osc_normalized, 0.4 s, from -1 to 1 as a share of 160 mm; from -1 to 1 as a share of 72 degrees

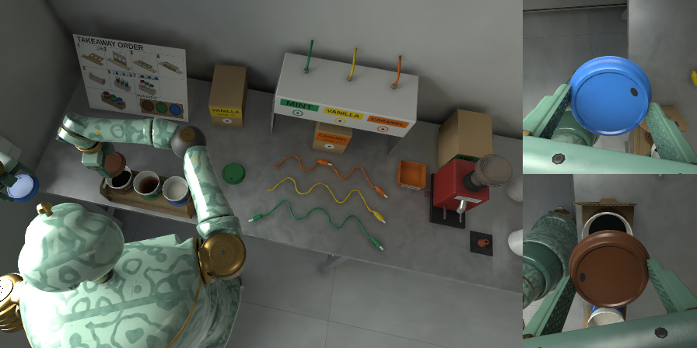R 449 76 254, 0 0 -100, 98 -18 0, 79. L 420 340 262, 0 0 -100, 76 -65 0, 82. Base. Camera -89 -285 1277, 36 -9 -93, -22 -98 1

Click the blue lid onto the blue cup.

[0.002, -0.002, -0.001, 0.000, 0.000, 0.000, -0.39, 0.002, -0.002, 0.000, 0.000, 0.000, 0.000, -0.44, -0.042, 0.010, 0.015]
